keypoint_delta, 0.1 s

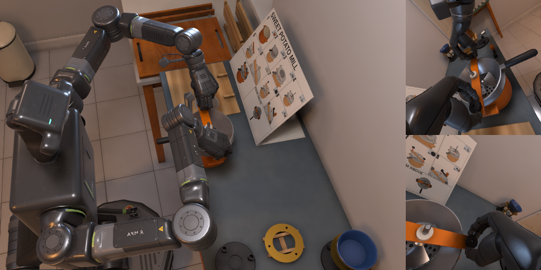R 51 1031 558, 3 100 0, 99 -3 -10, 22, tips 14 28 124, 24 65 125, 6 65 125, -10 41 57, -22 41 51. L 4 1031 749, 2 100 -3, -49 3 87, 22, tips 16 -28 124, 24 -64 125, 7 -65 125, -10 -41 57, -22 -41 51. Base. Camera 1182, 1 86 52, 100 -1 0

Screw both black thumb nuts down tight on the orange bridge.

R501499502496501501504500493t500498500i500501500m500501500r501499501l500499500 L501500501500500505498499494t500500500i500498500m500498500r499500501l500500501
